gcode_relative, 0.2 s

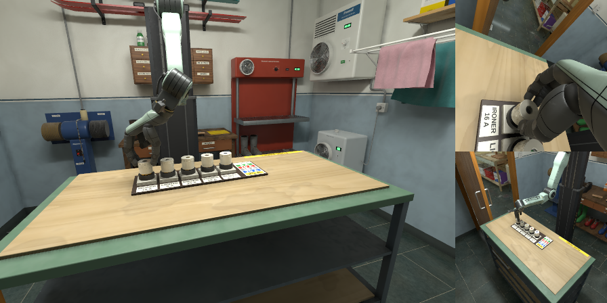R 533 -165 92, 0 0 -100, -50 -87 0, 36, tips 19 27 148, 31 82 149, 8 82 150, -14 52 68. Base. Camera 1236 -121 300, -91 31 -27, 32 95 -2

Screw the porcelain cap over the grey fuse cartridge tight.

G91 G1 X0.3 Y0.3 Z0.1 A-0.1 B-0.1 C1.7 S36.2
M100 (thumb) 0.7 -1.0 0.1
M100 (index) 0.0 1.0 0.0
M100 (middle) 0.0 1.1 0.0
